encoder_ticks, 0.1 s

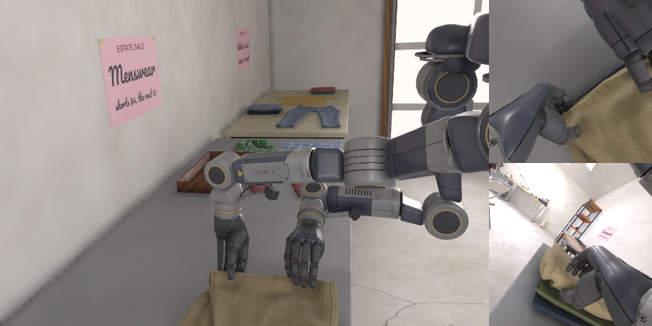R joints 1 0 8 90 72 -93 -91, 362 -42 831, 5 57 -82, 7 82 57, 33, tips 15 23 124, 21 71 125, 4 71 125, -13 72 122, -28 74 109. L joints -48 69 71 32 -61 -81 -78, 531 -57 831, 5 57 -82, 7 82 57, 34, tips 15 -23 125, 21 -71 125, 4 -71 125, -13 -72 122, -27 -73 110. Torso joints 598. Base. Camera 340 784 1357, 17 -94 -30, -98 -16 -5
2057,2046,2139,3070,2864,986,1008,33,15,23,124,21,71,125,4,71,125,-13,72,122,-28,74,109,1501,2831,2861,2410,1352,1131,1161,34,15,-23,125,21,-71,125,4,-71,125,-13,-72,122,-27,-73,110,598,0,0,2048

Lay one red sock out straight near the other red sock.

2067,2050,2149,3097,2866,957,1030,35,15,22,124,21,72,125,4,72,125,-13,73,122,-28,74,109,1497,2842,2830,2404,1371,1109,1181,37,15,-21,125,21,-73,125,4,-73,125,-13,-73,122,-27,-75,110,599,0,0,2048
